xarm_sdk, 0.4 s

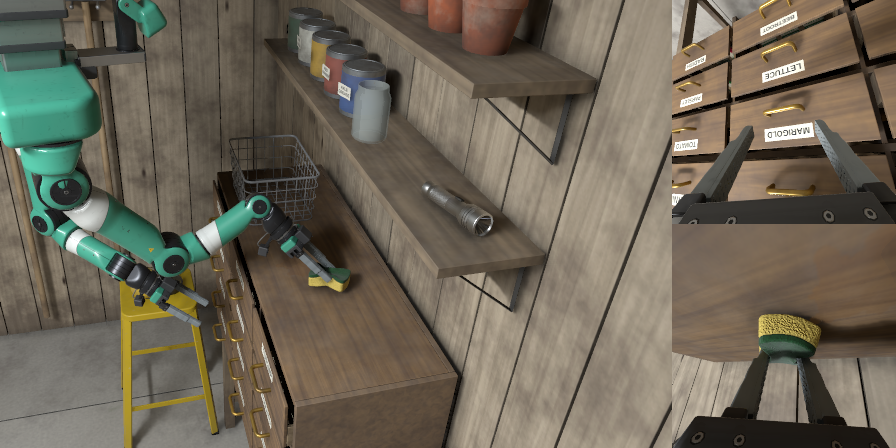R 560 -331 319, 57 -49 -65, 65 76 0, 34. L 305 -86 97, 71 -45 -54, 54 84 0, 80. Base. Camera -126 -1421 1242, 46 72 -52, 86 -50 7
right.set_servo_cartesian([560.3, -331.5, 319.1, 179.7, 49.1, 139.0])
right.set_gripper_position(364)
left.set_servo_cartesian([305.0, -86.3, 97.2, 179.6, 57.0, 147.1])
left.set_gripper_position(850)
base.move(0.0, 0.0, 0.0)

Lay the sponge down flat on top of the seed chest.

right.set_servo_cartesian([562.9, -334.3, 307.7, 179.6, 49.3, 139.0])
right.set_gripper_position(331)
left.set_servo_cartesian([305.0, -86.1, 97.0, 179.6, 57.0, 147.0])
base.move(-0.1, 0.1, 0.0)
